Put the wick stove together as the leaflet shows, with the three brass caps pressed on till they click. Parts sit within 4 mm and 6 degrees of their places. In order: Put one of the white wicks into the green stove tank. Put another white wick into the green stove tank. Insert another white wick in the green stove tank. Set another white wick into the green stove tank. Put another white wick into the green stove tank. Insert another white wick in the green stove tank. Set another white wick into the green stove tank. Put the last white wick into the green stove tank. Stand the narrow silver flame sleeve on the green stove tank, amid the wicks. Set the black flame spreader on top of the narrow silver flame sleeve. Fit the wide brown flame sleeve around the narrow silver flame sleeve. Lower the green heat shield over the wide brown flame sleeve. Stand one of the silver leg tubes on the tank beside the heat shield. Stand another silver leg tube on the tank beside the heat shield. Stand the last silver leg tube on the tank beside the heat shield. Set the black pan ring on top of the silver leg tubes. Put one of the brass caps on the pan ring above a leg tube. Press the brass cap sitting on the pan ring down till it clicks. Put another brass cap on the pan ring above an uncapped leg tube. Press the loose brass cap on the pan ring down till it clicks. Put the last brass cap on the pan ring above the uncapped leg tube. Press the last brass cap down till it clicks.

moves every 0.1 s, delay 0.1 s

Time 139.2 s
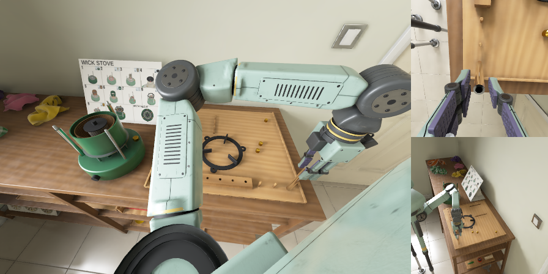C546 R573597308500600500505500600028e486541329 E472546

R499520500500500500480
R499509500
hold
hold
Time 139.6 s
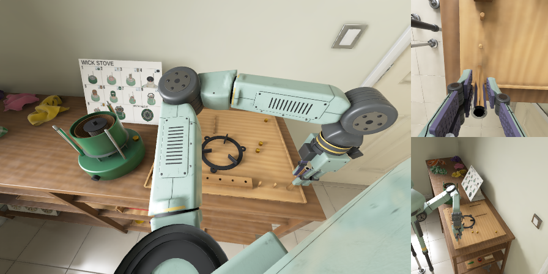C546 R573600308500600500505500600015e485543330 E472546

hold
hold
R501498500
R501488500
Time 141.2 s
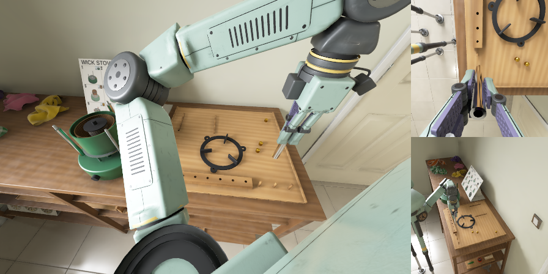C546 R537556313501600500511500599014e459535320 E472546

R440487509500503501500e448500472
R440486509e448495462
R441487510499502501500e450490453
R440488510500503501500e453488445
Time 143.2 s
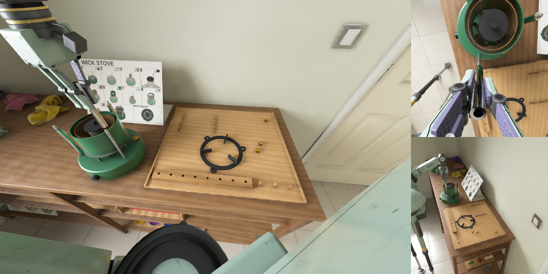C546 R424548330500600500527500596014e415529250 E472546

hold
hold
hold
R500501501
R500502501
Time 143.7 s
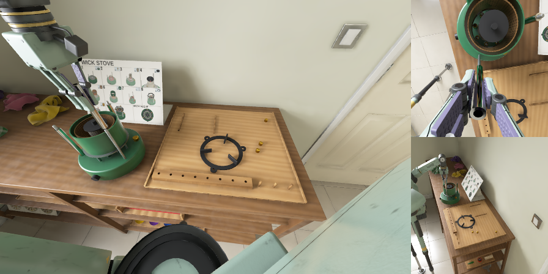C546 R424548330500600500527500596014e415529250 E472546

R499504500
R499505500
R500505500
R500505500
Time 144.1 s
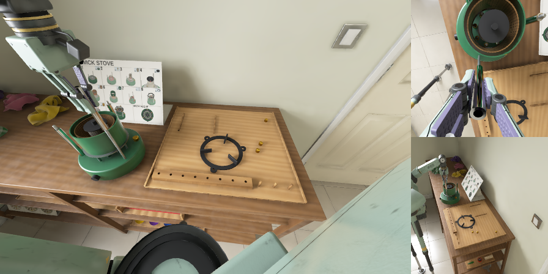C546 R424550330500600500527500596014e414530250 E472546

R500506500
R500506500
R500504500
hold
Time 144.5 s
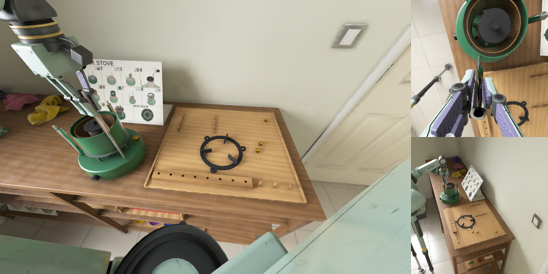C546 R424553330500600500527500596014e413531249 E472546

hold
R500509500
R500520500
R500528500
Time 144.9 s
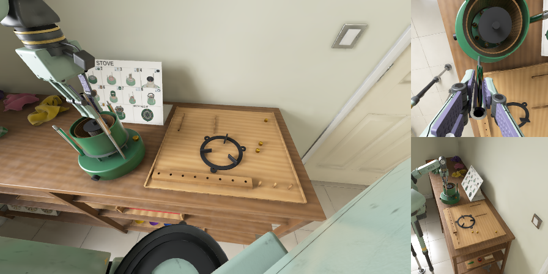C546 R424558330500600500527500596014e412533249 E472546

R500531500
R500533500
R500535500
R500534500
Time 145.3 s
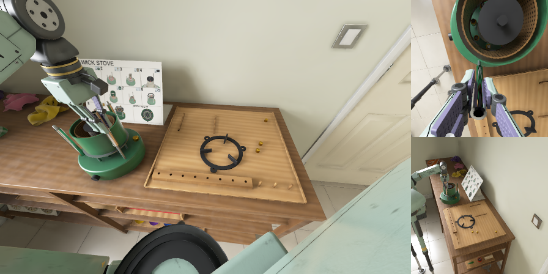C546 R424572330500600500527500596014e409540246 E472546

R500532500e495512496
R500527500
R500521500
R500516500
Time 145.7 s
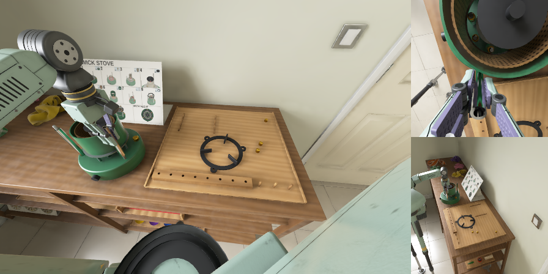C546 R424584330500600500527500596014e407546244 E472546

R500510500
R500505500
hold
hold
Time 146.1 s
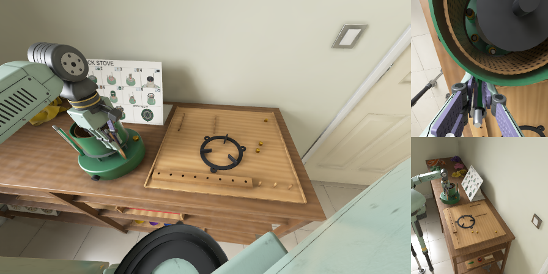C546 R424587330500600500527500596014e406547244 E472546

R500499500499500500500
hold
R500500500
R500500500500500500510
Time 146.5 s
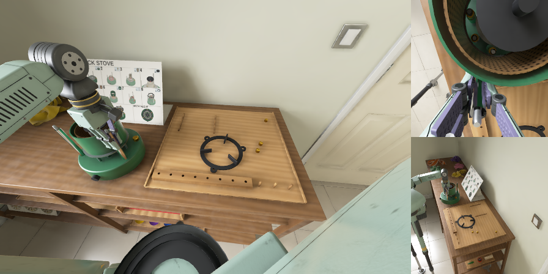C546 R424587330500600499527501596014e406547244 E472546

R500500500500500500509
hold
hold
R500498500
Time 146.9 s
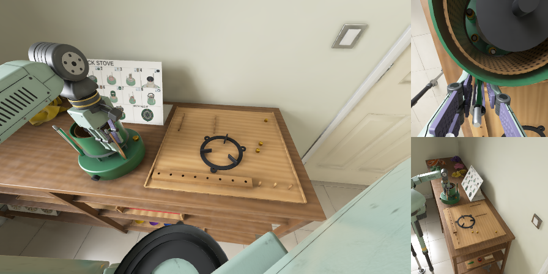C546 R424587330500600499527501596023e406547244 E472546

R500489500
R500477500
R500465500
R500457500
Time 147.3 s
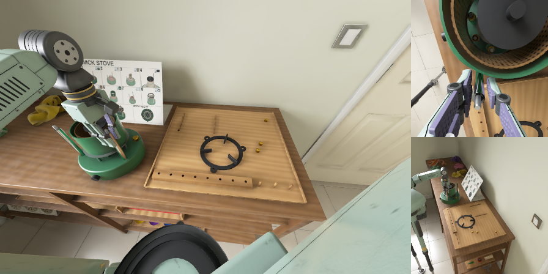C546 R424577330500600499527501596023e408542246 E472546

R503455500
R507455500
R521462501500503500500
R537471503500506500500e512479512
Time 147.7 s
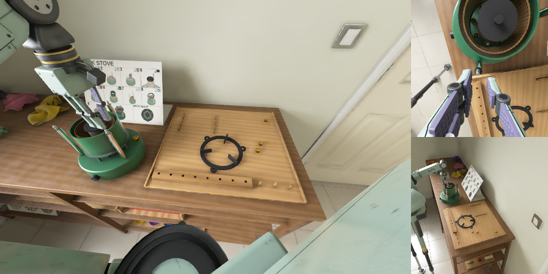C546 R431557330501600500530500595023e412534249 E472546

R551483504500508500500
R557495503500508500500
R558501504500508500500
R560504504500509499500e507497527
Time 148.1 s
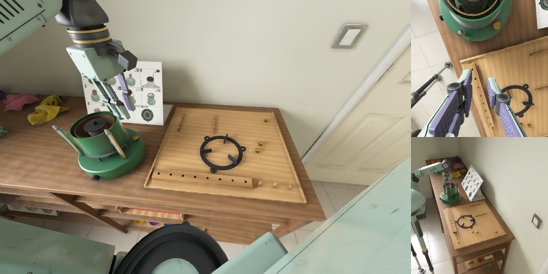C546 R455554332499600499542501591023e416527257 E472546

R558509504500509499500e504504533
R558515504500510499500
R554522504500509499500e505511538
R551528503500509499500e505516540
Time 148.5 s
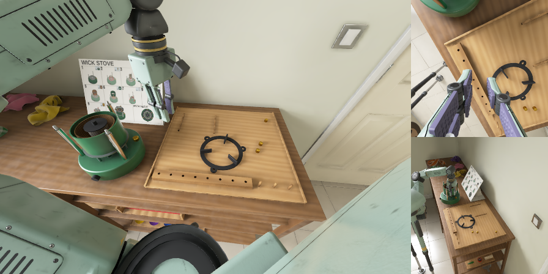C546 R480562334500600499554501584023e419529272 E472546

R548535504500509499500
R545539503501509499500e509511533
R543541503501509499500e509523540
R542542503500509499500e512524541
